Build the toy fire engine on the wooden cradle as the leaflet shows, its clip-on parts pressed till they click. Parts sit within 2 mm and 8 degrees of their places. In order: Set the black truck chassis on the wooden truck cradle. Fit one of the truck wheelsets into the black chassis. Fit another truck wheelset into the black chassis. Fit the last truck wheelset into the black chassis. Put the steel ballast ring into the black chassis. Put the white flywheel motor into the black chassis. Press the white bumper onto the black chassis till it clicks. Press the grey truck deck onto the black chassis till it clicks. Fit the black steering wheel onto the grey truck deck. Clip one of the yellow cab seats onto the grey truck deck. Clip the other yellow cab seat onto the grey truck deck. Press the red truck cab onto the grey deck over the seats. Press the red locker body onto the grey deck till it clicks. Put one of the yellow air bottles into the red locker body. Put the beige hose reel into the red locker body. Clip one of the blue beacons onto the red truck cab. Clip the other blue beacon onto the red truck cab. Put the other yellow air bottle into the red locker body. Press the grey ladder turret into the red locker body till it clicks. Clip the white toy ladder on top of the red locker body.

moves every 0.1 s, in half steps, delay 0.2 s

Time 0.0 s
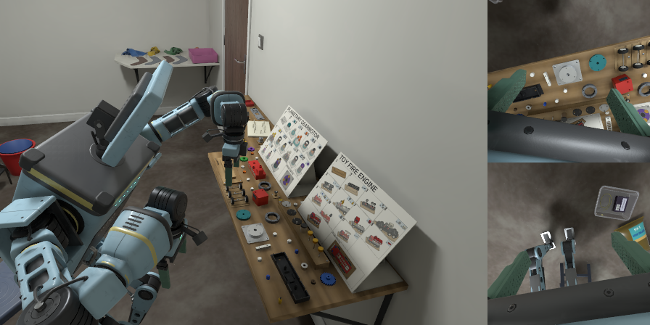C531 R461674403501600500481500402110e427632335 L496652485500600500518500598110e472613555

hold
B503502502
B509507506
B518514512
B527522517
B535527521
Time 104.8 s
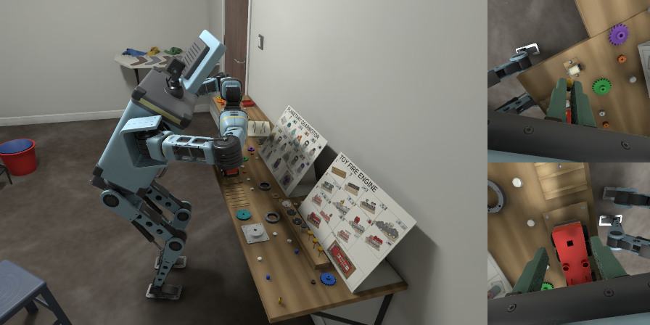C531 R496689567501600500403501475058e486637486 L491688636501600501591500459008e481640708

R530516374 L485496374e559484377
R530512374 L486494376
R529514376 L487500388
R530514380 L490504402
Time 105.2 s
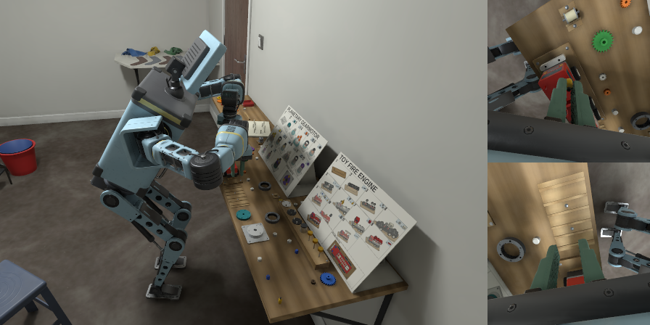C531 R502692538501600500403501475028e468642466 L488686609501600502591500459008e494637681

R525510402 L492512423501500498500
R517506431 L496518444
R509504465 L497514471498500499500
R504502491
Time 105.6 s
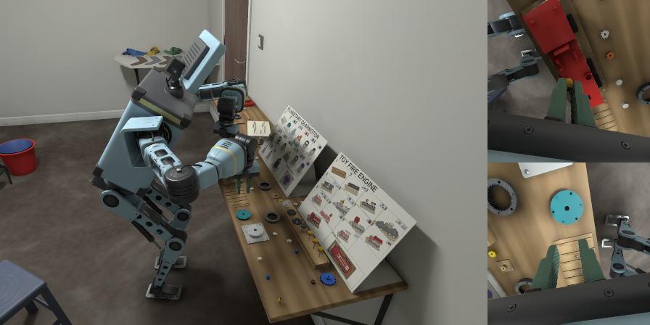C531 R508694514500600500403500475028e455645457 L486687589501600502591500459008e497637662

hold
hold
hold
hold
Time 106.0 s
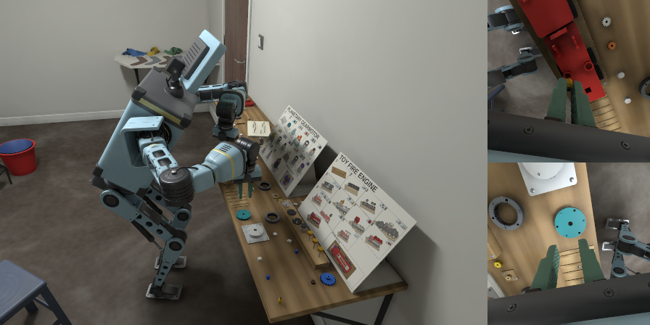C531 R509695512501600500403501475028e455646457 L486688587501600501591499459008e498638661

hold
L498500499
hold
hold
hold
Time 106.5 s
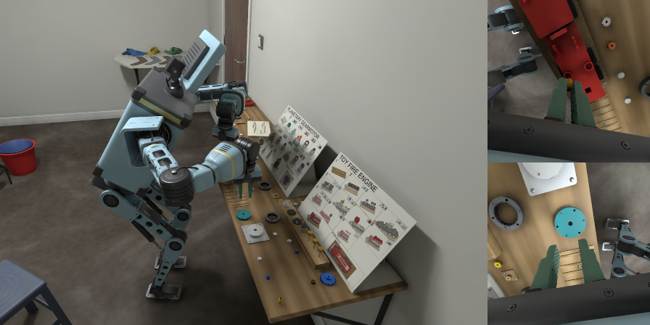C531 R509695512501600500403501475028e455646457 L486688587501600501591499459008e498638661

L500508500
L500516500
L500520500
L500520500
L500518500e501504507
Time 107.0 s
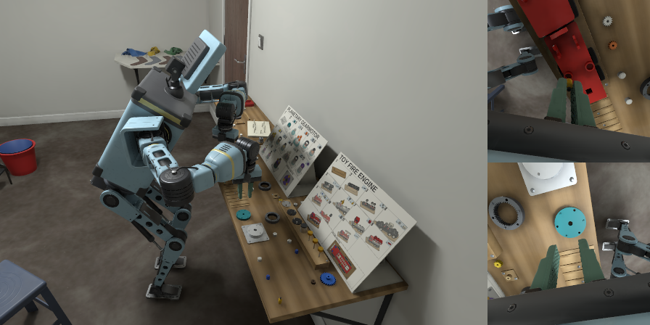C531 R509695512501600500403501475028e455646457 L486691587501600501591499459008e498639661

L500516500
L500514500
L500512500
L500508500
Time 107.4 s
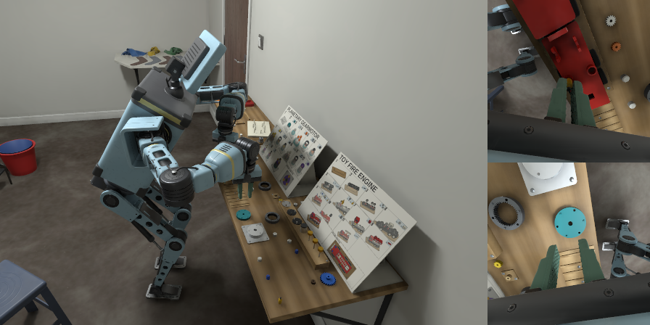C531 R509695512501600500403501475028e455646457 L486694587501600501591499459008e498641661

hold
hold
L500500500
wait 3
L500500500500500500510
L500500500500500500509
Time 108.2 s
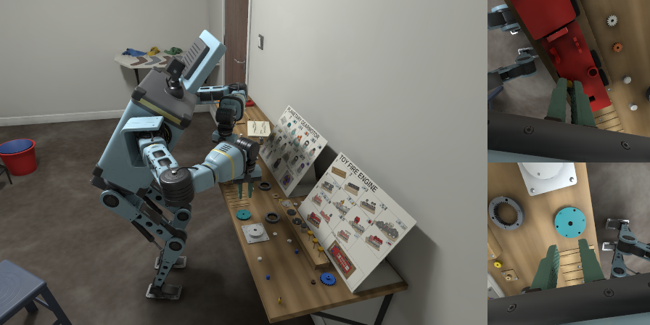C531 R509695512501600500403501475028e455646457 L486695587501600501591499459008e498641661

hold
hold
R503500488 L500492500
R509504458 L500472500
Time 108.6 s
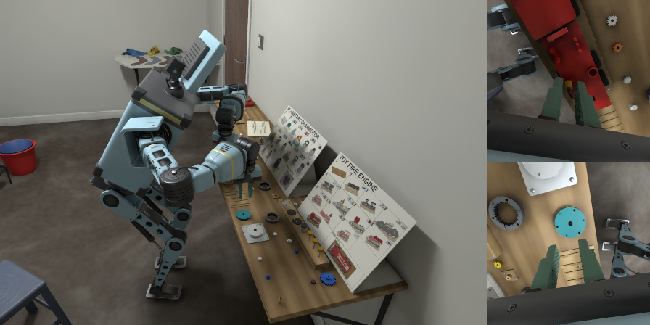C531 R509695512501600500403501475028e455646457 L486695587501600501591499459017e498641661

R516508428 L503462519499494502500
R524510404 L511474561497482501500
R528512388 L517492603498468499500
R530514380 L521500624500458500500e471500629
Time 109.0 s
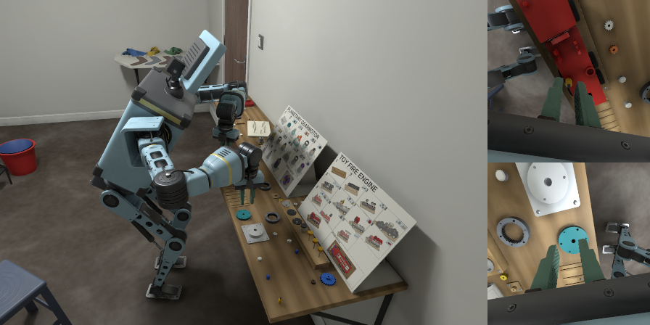C531 R512696497500600500403501475028e448647454 L487689593501600501594500465017e497639668

R529514376 L522502627500456500529e457500630
R530512374 L522508627500454500500e445506629
R531514372 L520524620502454501500
R530516374 L518548599502458501500
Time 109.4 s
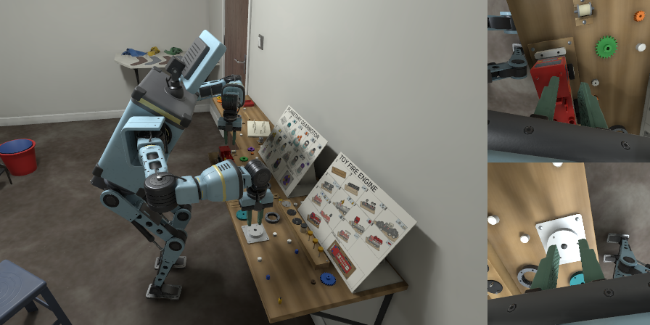C531 R519699470500600500403500475028e444648452 L491690620501600500600499498041e488639697

R531514378 L513564571500466500500
R529516386e534496512 L507566540500474500500
R524522404 L504554517502482501500
R521526426 L502528505
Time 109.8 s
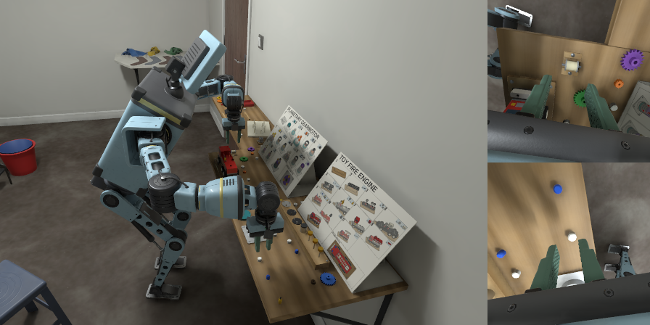C531 R525703443500600501403500475028e448649454 L494702637501600500597499524046e478647712

R513528454
R507514479
hold
hold
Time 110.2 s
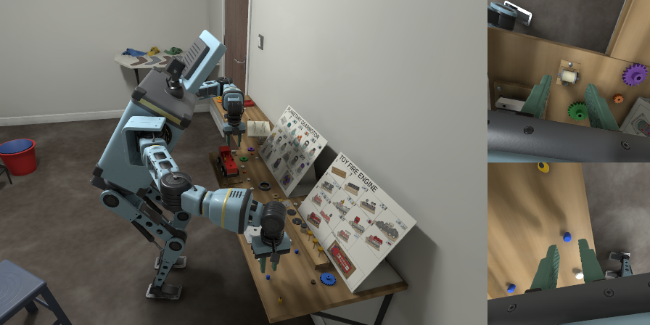C531 R527707432500600500403500475028e454650457 L494706637500600501596499528046e478649712

R502500501
R502508501 L500506500
R504526502 L500518500
R504538502500498500500 L500530500
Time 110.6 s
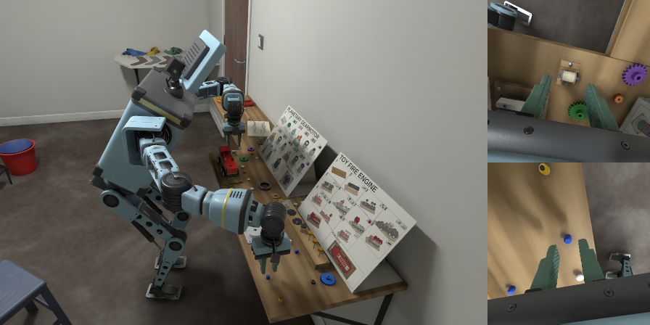C531 R527708432500600500403500475028e454650457 L494706637501600501596499528046e478649712

R502538501 L501536498
R500530500500500500473 L501532498
L500524500
R502502501 L499514502
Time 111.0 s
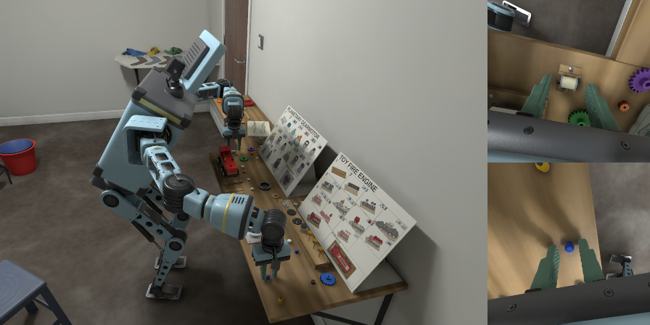C531 R528716432500600500403500474025e455653457 L494713637500600501596499527046e478653711

hold
L500502500
L500500500498500499478
L500500500
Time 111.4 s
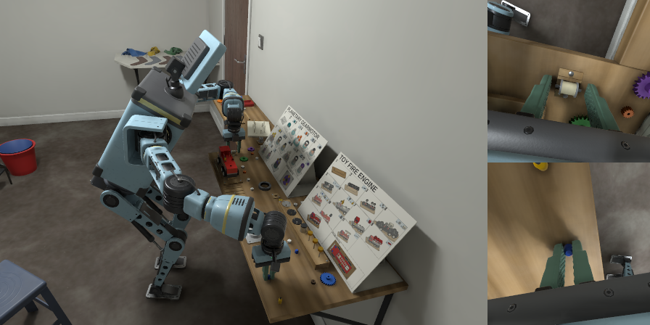C531 R528716432500600500403500474012e456653457 L494715637501600501596499528046e478654712

L500500500500500500500
hold
hold
hold
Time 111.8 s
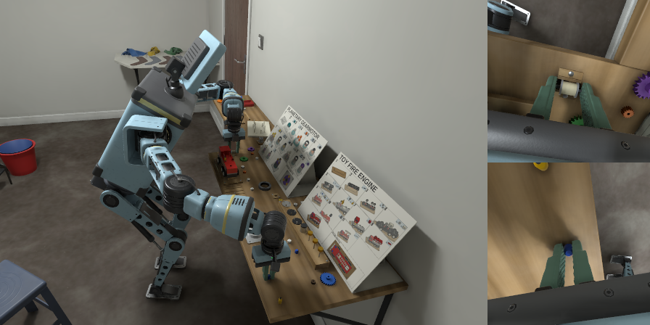C531 R528716432500600500403500474012e456653457 L494715637501600500596499527033e478654712

R500472500 L500470500
R498444506 L499440497e503462499
R489434536 L498418490
R480444572 L494410478
R472462601 L490416452
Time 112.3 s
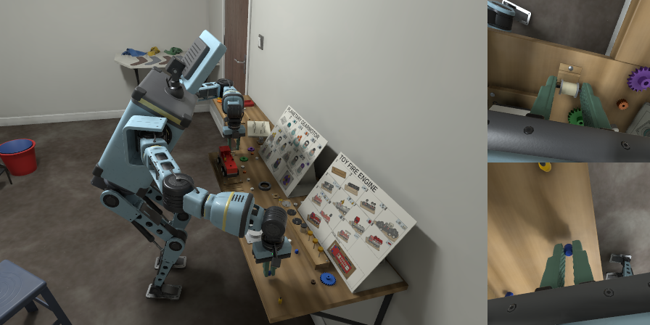C531 R528708434501600500403501474012e452650456 L494707637501600500596499528033e479648711

R467480617 L487434429
R467490623 L484458410e550466415
R465494627 L484478402e549470406
R467496627e494496498 L482492401
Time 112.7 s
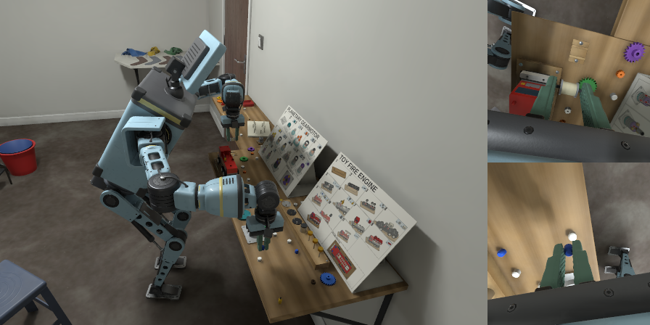C531 R522700456501600499403501474012e444649452 L492690625501600500596499528033e487639698

R467494627e506490501 L483500408
R467494627 L487508425
R465494627 L490514443
R465494627 L496510470
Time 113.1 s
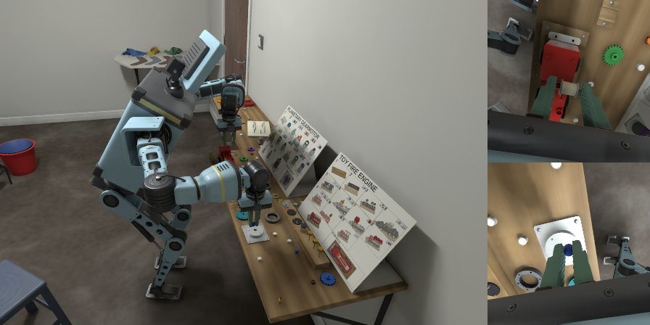C531 R515699484501600499403501474012e445647453 L488688604501600501596499528033e495636678

R467494627 L499504491
R467496627
R466496625e567490535
R469496613
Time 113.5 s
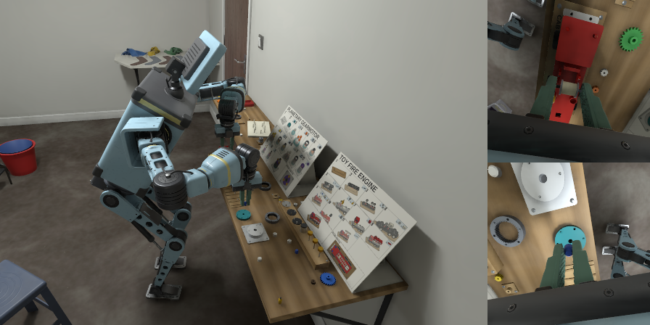C531 R507697511501600499403501474012e455647457 L487690598501600500596499528033e496637674

R474500602
R478510582
R486514559 L500500500
R491510531
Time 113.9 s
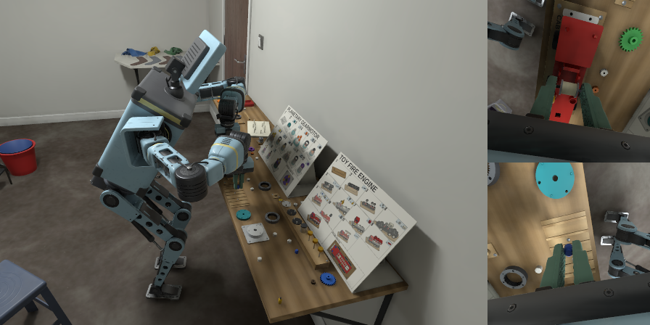C531 R501697535501600499403500474012e469646467 L487690598501600500596499528033e496637674

R498504510
hold
hold
L500508500
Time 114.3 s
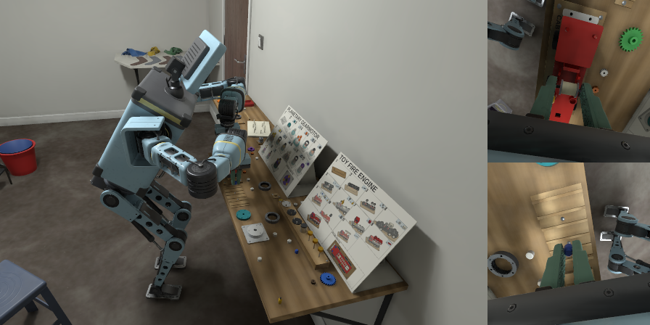C531 R499699541500600500403500474012e472647469 L487690598501600500596499527033e496637674

L500516500501502498500
L500524500
L500526500500500500500
L500522500
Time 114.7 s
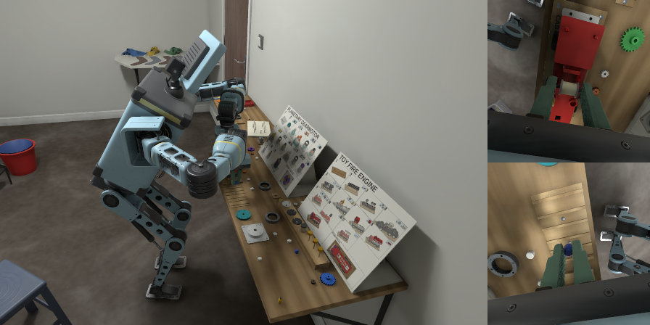C531 R499699541500600500403500474012e472647469 L487693598502600500596498527033e496639674

L500516500
L500512500
L500512500
hold
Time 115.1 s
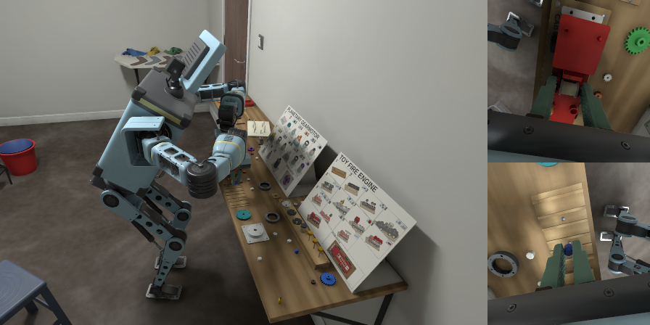C531 R499699541500600500403500474012e472647469 L487697598501600500596499527033e496641674

L500504500
hold
hold
L500500500
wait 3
L500500500500500500510
L500500500500500500509
hold
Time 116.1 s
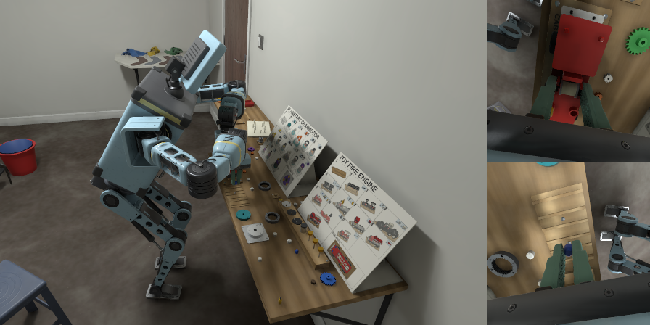C531 R499699541500600500403500474012e472647469 L487698598501600500596499527033e496641674

hold
L500490500
L500466500
L503450514500506500500
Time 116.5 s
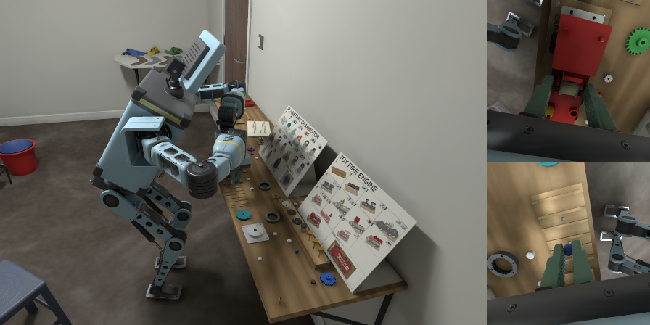C531 R499699541500600500403500474012e472647469 L487697598501600500596499527042e496641674

L510458548500524500500
R498490506 L516478579500542500500
R493468521 L521494598500552500500
R488454543 L522506605500558500485e457514601
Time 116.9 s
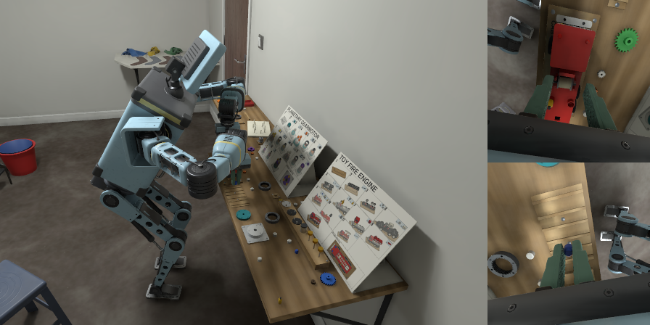C531 R499699541500600500403500474012e473646469 L489689605502600500599498515042e493638684

R479458574 L523512603502560501500e450516601
R473468599 L524512602502560501500e445518592
R470480611 L523512599500560500500e440518585
R467488617 L522514601500562500500
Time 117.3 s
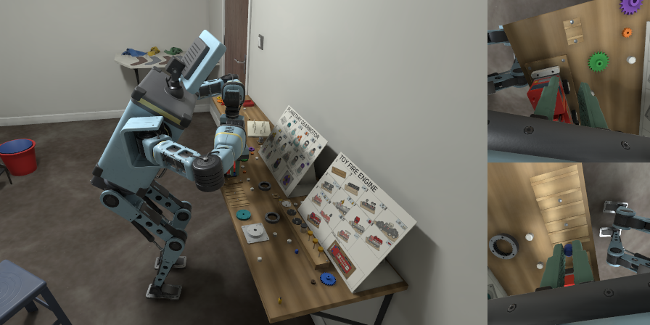C531 R496690553501600500403501474012e483641481 L493690628501600500596499471027e482642706

R466492620e558482614 L521514603500562500500
R466492620e547480623 L523514599500558500500
R467492618e535480626 L520516589501550498500
R466494616 L517518577503540499500
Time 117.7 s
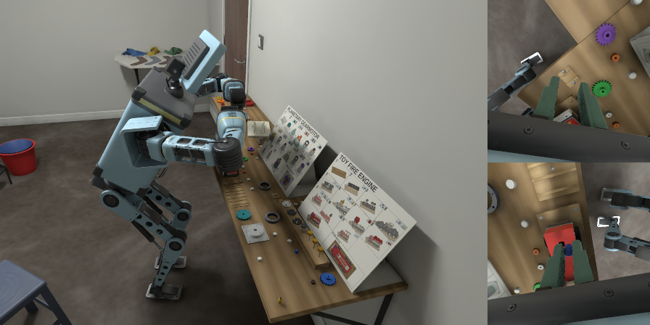C531 R488687579500600500403500474012e496636506 L498693650501600499573499432027e467646723

R470498605 L513522560503530499500
R476502587 L509520541500522500500
R482510568 L503510519
R486512548 L501502503
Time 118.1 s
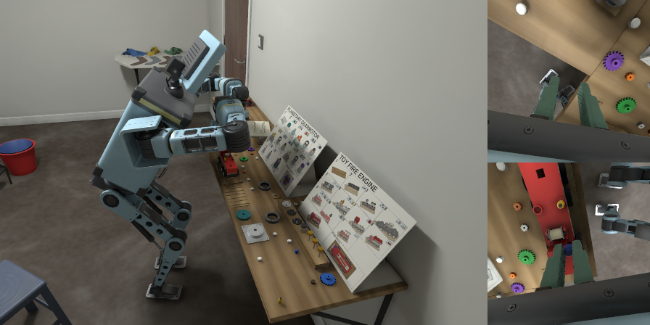C531 R481686604500600500403500474012e499634531 L501697666501600500551500414027e458649729

R492508523
hold
hold
hold
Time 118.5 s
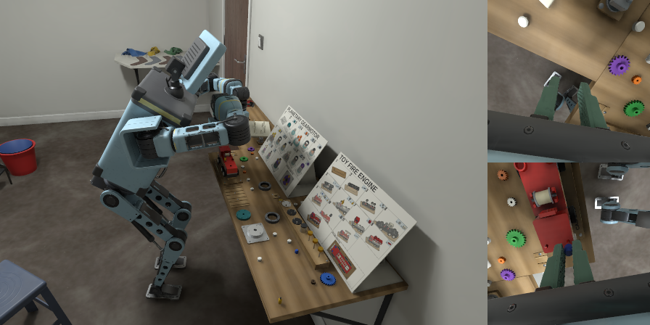C531 R479688613500600500403500474012e499635538 L501698667500600500549500413027e457649729

R503506499498500499500
R503510499
R500514500498500499500
R500514500
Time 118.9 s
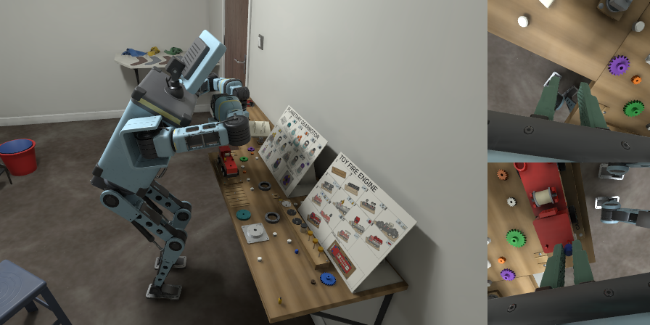C531 R479689612500600500403500474012e499636538 L501698667501600500549500413027e457649729

R500514500
R500512500
R500512500
R500514500
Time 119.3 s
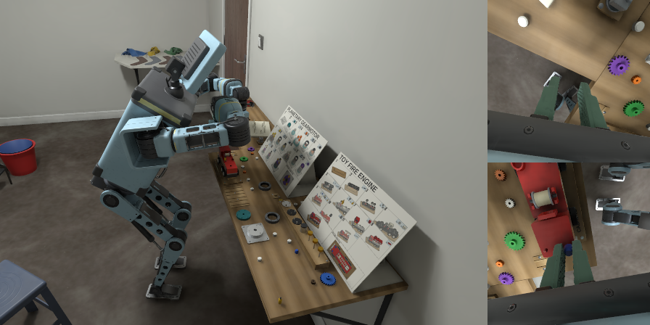C531 R479692613501600499403500474012e499637539 L501698667501600500549500413027e457649729

R500514500
R500516500
hold
R500516500
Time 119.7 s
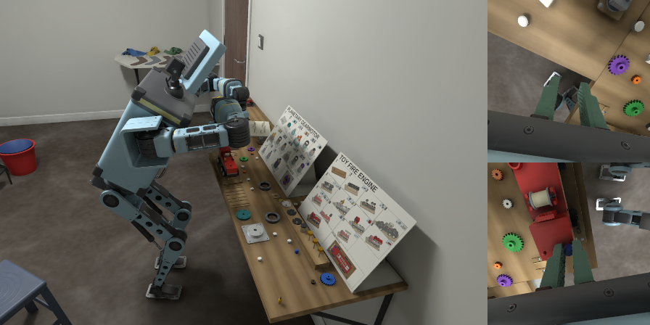C531 R479693613501600499403501474012e499638539 L501698667501600500549500413027e457649729

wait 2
R500508500
R500500500499498502510
R500500500499498502509
R500500500500500500500
hold
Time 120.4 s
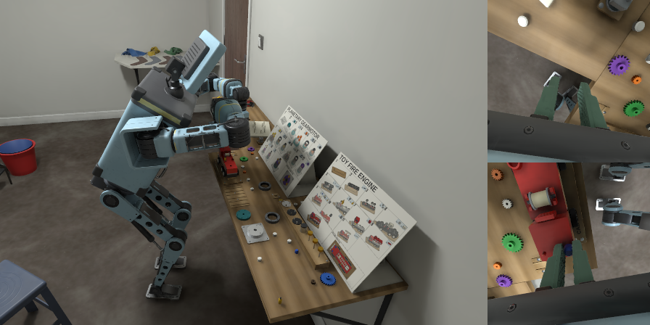C531 R479694613500600499404500473021e499638539 L501698667500600500549500413027e457649729

R500496500
R500482500
R500468500
R500462500
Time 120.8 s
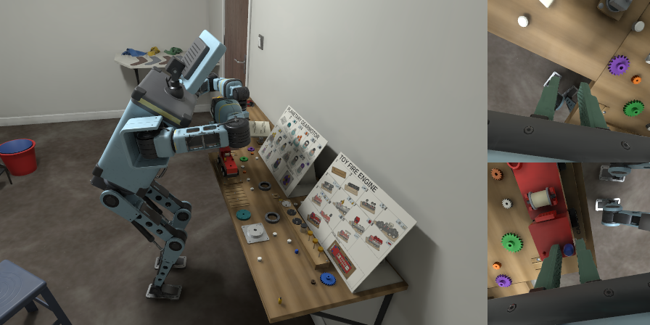C531 R479693612500600499404500474021e499637539 L501698667501600500549500413027e457649729

R500462500e496474500
R502478501e497480497
R500492500
hold
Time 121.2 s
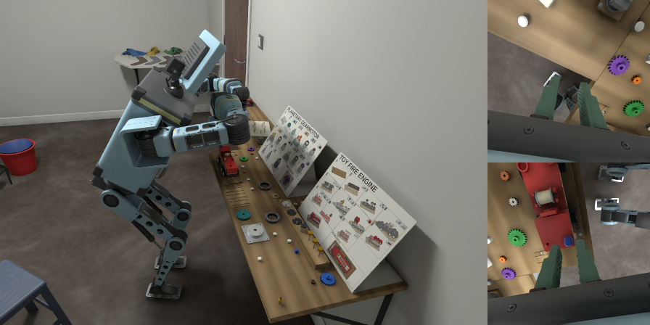C531 R479685613501600499404500474021e499632539 L501698667501600500549500413027e457648729

hold
hold
B501498499
B503495498
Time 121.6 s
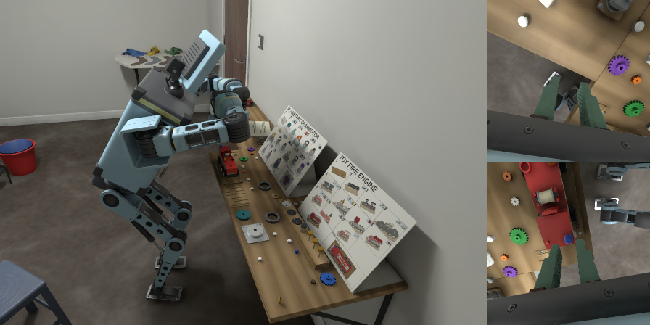C531 R479685612500600499404500474021e499632539 L501698667501600500549500413027e457649729

B505491496
B506488495
B508484493
B510481492
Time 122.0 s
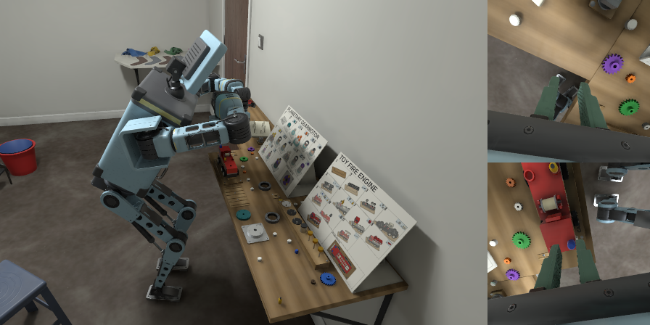C531 R481685608500600499403500475021e500632534 L504698662501600500548500412027e461649725

B512478490
B513475489
B514472488
R501500498 B515470487
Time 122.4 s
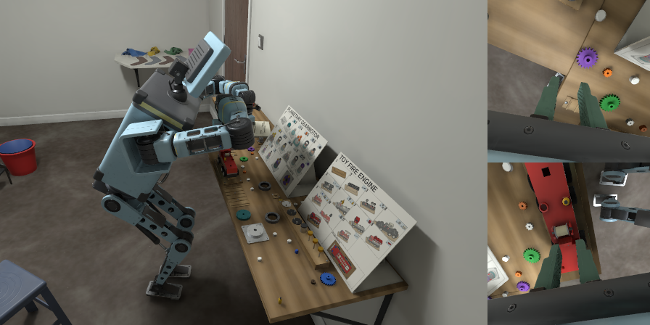C531 R486685596500600499403500477021e503632522 L511698650501600500546500411027e469649714

B516468486
B517466485
B518464485
B519463484
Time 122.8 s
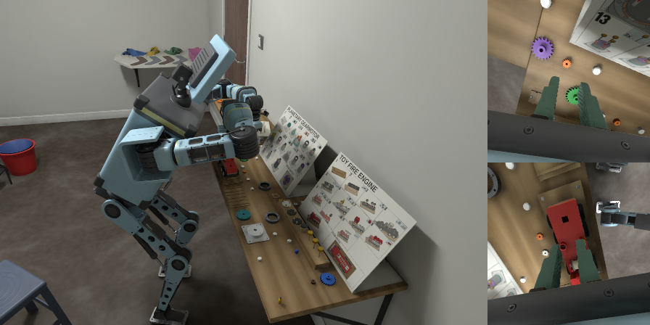C531 R494685578500600499402500482021e507632503 L520698631501600500542500409027e482649697

B520462484
B520462483
B520462483
B519461483
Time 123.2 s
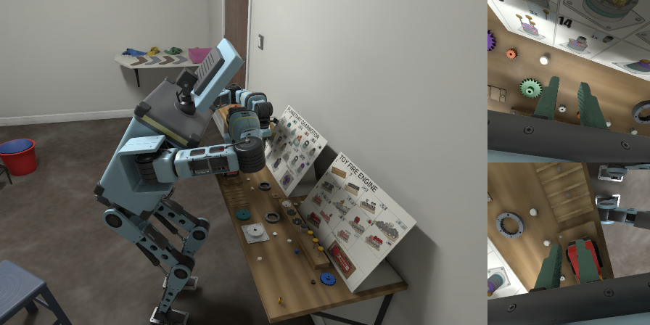C531 R501685557500600499401500487021e511632481 L531698608500600500537500407027e495649676

B519462484
B519463484
B518464485
B517466486
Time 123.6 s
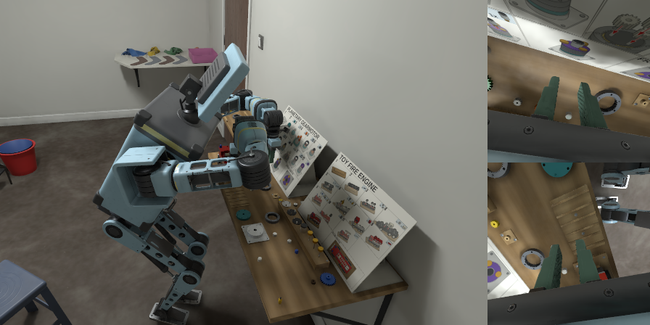C531 R508685535500600499400500492021e514632458 L540698584501600500532500405027e508649654

B517468486
B516470486
B514472488
B513475489
